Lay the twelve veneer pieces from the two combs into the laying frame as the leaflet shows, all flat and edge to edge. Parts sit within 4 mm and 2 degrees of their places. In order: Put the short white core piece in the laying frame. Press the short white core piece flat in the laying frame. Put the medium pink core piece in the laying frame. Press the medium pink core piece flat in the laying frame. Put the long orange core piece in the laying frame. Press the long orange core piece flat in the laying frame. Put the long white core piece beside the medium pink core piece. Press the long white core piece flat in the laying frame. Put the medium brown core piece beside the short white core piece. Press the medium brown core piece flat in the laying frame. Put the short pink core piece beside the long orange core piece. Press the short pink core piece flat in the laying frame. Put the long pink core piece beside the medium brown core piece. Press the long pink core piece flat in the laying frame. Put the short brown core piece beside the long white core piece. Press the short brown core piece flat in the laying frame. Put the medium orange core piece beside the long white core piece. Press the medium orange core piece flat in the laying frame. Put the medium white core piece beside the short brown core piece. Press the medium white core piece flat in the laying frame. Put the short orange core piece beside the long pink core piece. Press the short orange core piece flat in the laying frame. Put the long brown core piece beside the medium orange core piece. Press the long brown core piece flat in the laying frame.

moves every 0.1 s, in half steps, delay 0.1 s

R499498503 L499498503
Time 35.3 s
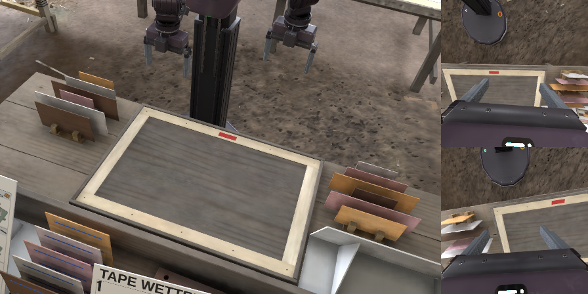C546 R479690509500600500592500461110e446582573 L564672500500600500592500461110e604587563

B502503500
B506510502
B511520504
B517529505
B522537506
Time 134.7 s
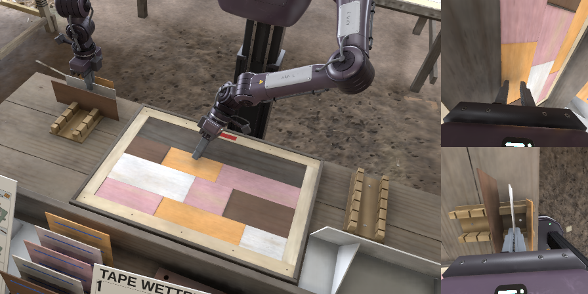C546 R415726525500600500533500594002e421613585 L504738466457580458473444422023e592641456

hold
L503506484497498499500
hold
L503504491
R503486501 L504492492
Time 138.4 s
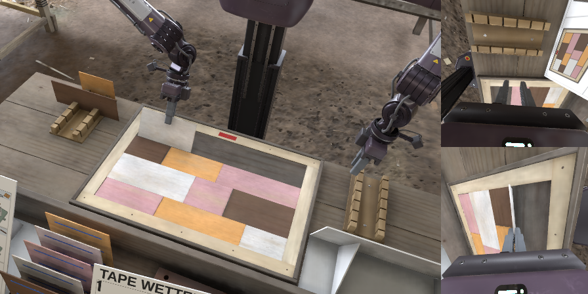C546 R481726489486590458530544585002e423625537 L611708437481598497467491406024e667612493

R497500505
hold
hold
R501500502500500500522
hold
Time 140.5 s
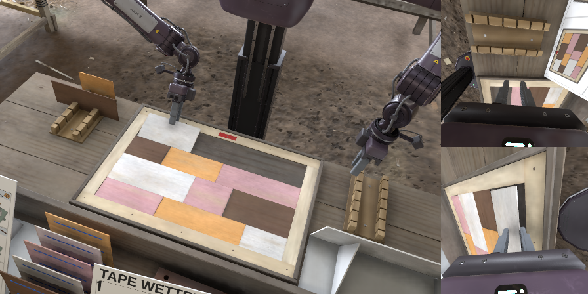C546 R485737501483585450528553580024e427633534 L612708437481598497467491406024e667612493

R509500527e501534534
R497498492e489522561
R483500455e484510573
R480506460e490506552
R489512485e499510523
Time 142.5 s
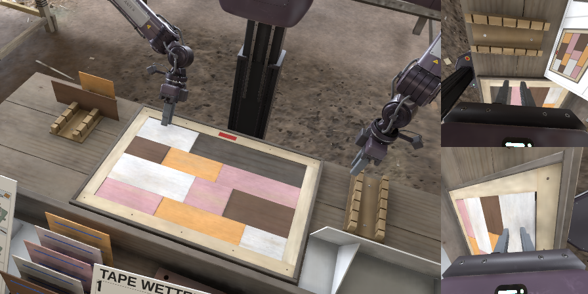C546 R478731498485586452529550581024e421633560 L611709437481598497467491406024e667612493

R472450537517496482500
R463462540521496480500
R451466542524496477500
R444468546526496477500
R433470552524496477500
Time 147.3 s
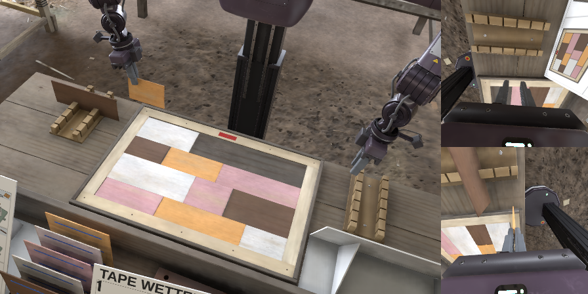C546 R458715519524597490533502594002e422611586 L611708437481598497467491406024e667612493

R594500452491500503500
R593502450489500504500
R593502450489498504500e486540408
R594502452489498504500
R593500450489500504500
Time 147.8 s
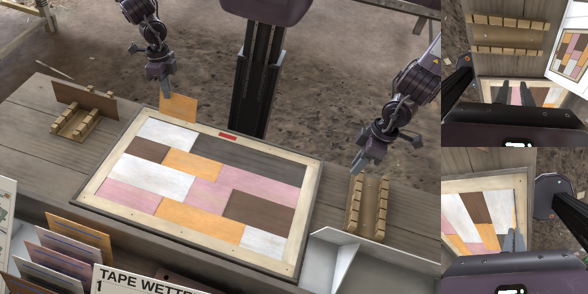C546 R484715505520596481532512594002e419622562 L611708437481598497467491406024e667612493

R594500452488500502500
R592500452489500504500
R594502452489500504500e547546377
R593502450489500504500e561542378
R591500451489500504500e571540390
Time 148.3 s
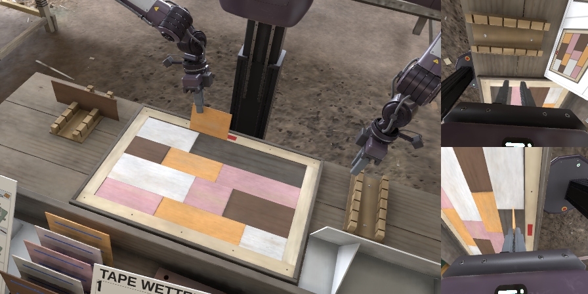C546 R508716492517594471532522592002e426634536 L612708437481598497467491406024e667612493

R594500452489500504500e581538401
R594500452489500504500e590532411
R592500452489500504500e594528422
R592500452489500504500e595524432
R592500452489500504500e597520444
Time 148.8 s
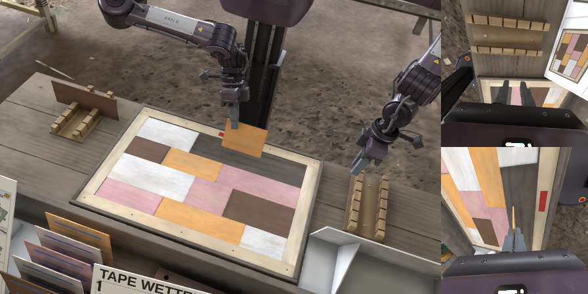C546 R537717476513591461531534589002e455645506 L612709437481598497467491406024e667612493

R587498456489500504500e593514456
R580500461491500503500e583510466
R566504465492500501500e570504475
R554508471492500501500
R533518478
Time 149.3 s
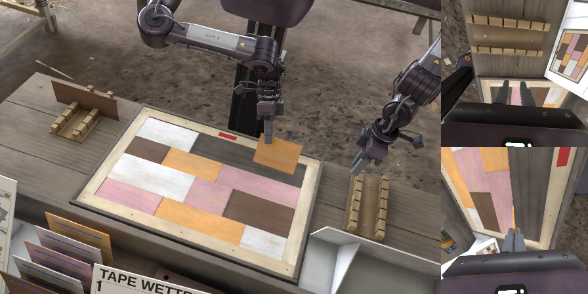C546 R559718464511588453530542585002e477648498 L612709437481598497467491406024e667612493

R515530487
R503534495
R497530499
R496518499
hold
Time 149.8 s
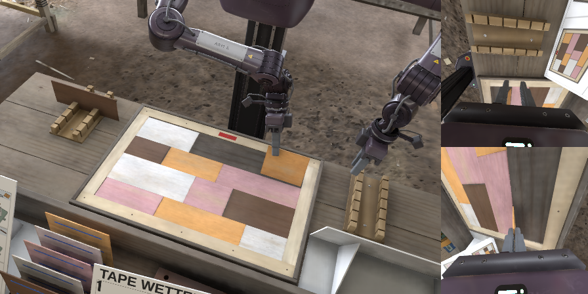C546 R562725461510587452530543585002e479648498 L612708437481598497467491406024e667612493

hold
hold
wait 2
R497498505
hold
hold
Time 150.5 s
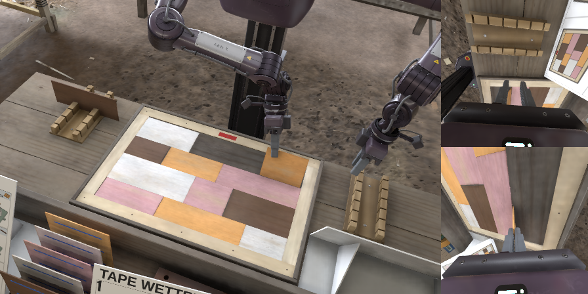C546 R562726461511587452530543585002e478648498 L612709437481598497467491406024e667612493

R499498503498500501522
hold
hold
R499498503
hold
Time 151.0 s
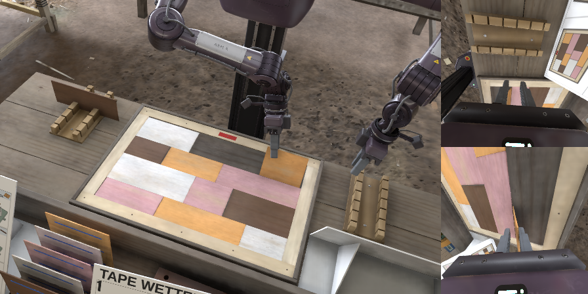C546 R562726461510587451530544585024e478648498 L612709437481598497467491406024e667612493

hold
hold
R501502510498500501500
R504508520494500502500
R507512527491498503500
R508514529489498504500
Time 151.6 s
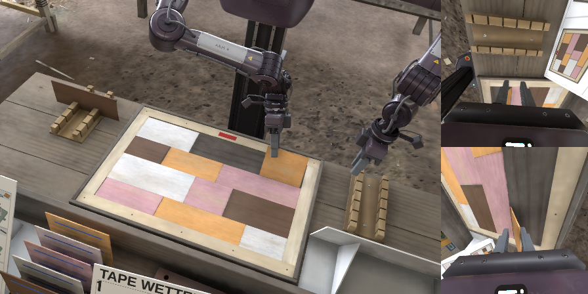C546 R563727464510585449529547583024e479649498 L612709437481598497467491406024e667612493

R508518529491500503500
R508522529492502503500e523504501
R508524525e523502499
R506526519498500501500
R504524518
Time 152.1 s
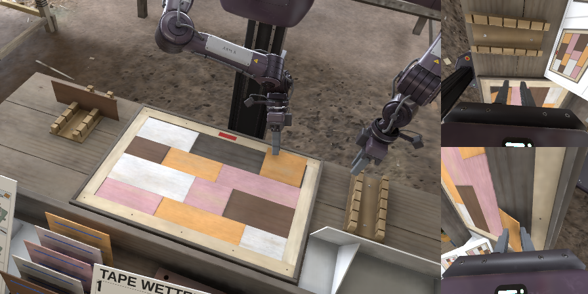C546 R566734471507582443528553580024e485651499 L612709437481598497467491406024e667612493

R501520516
R505510521
R510500530
R499498503
R484498459
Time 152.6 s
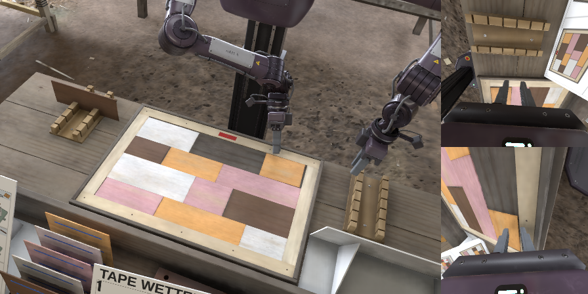C546 R567737475508582443528553580024e486653500 L612708437481598497467491406024e667612493

R481504456
R491512480
R503510495
R512504498
R518502496
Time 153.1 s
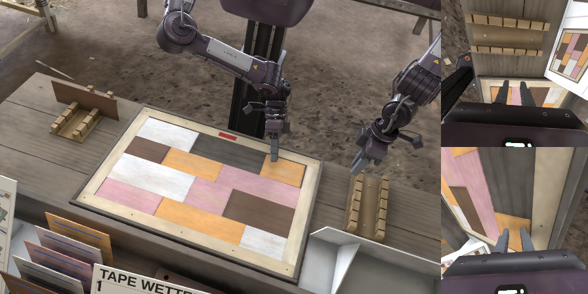C546 R565739468507582443528553580024e486651498 L611708437481598497467491406024e667612493

R518502496
R512502492
R506504485e510490492
R502502487
hold
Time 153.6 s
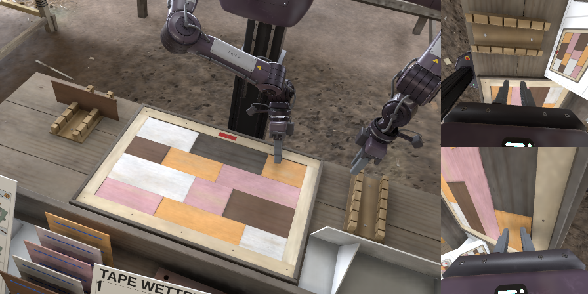C546 R568738467507582444528553580024e489650498 L612708438481598497467491406024e667612493

hold
hold
R498480501
R495458504
R474448517501500497500
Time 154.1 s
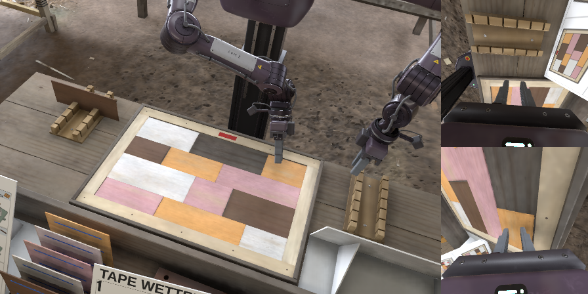C546 R568736466507582443528553580024e488650498 L612709437481598497467491406024e667612493

R444454529506500498500e437494506
R420468533508500497500e421484510
R406480534508500497500e408474514
R399486534509500497500e403464518
R399490534509500497500e403456524
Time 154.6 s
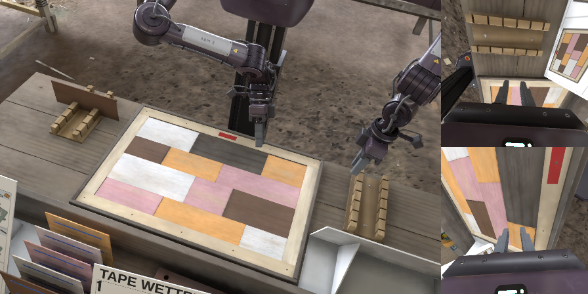C546 R546726474510586449529546584024e463645501 L611708437481598497467491406024e667612493

R401490531509500497500e404450534
R401488533509500497500e407446544
R399488534509500497500e408444554
R399488532511500496500e412442565
R401488531511500496500e419446578
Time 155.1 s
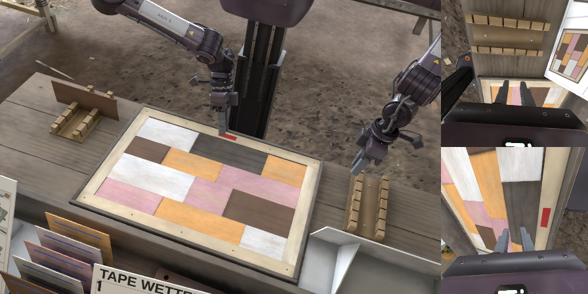C546 R518723482513590458530537588024e437629515 L612708437481598497467491406024e667612493

R401488533509500497500e425448591
R401488533509500497500e435454602 L499498503
R403488532509500497500e443472620
R401488533509500497500e457480628
R399488534509500497500e472474619
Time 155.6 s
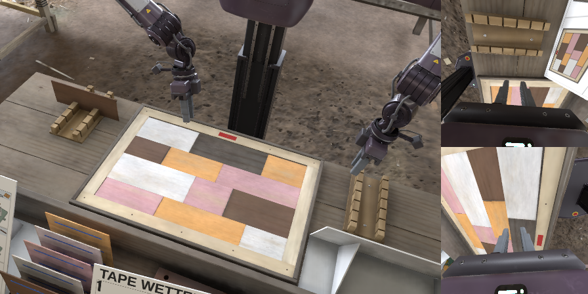C546 R491720491516593467531527591024e420619546 L611708437481598497467491406024e667612493

R401488531509500497500e486472604
R401490531509500497500e494476597
R401492533509502497500
R402492535509502497500
R401492533509500497500
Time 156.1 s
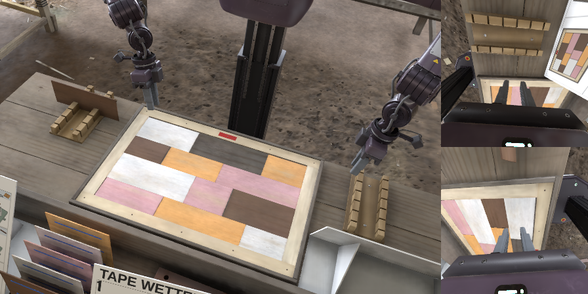C546 R464717499519595475533518593024e419614574 L611708437481598497467491406024e667612493

R401494533512500498500
R401496533512500498500
R401496533509500497500
R402498535509500497500
R403498537509500497500
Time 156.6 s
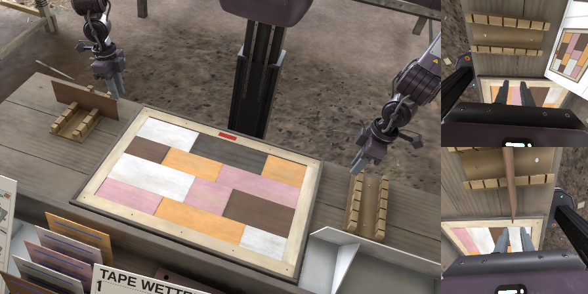C546 R436716508522596484533508594024e421613584 L611708437481598497467491406024e667612493

R404500534509500497500
R408506533510500499500
R425522527508500499500
R448538520
R468542513
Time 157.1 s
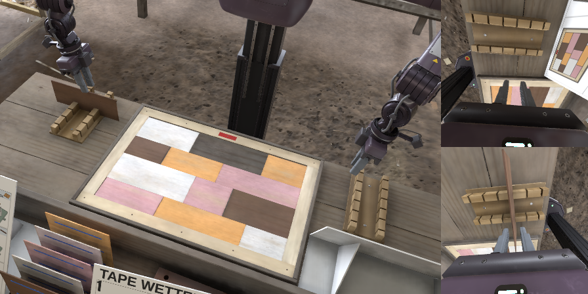C546 R414720515525596491533500594024e420613580 L611708437481598497467491406024e667612493

R485534507
R495518504
hold
hold
hold
hold
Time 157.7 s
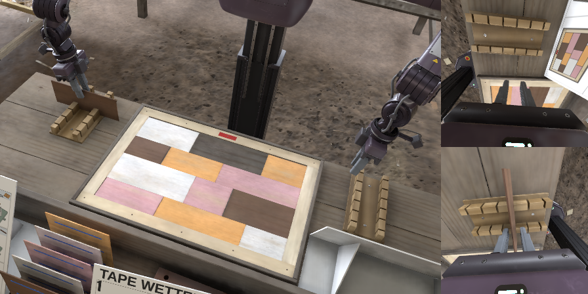C546 R411725516524597491533500594024e419614578 L611708438481598497467491406024e667612493

R502500499
R504500499
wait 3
R501498502500500500476
hold
hold
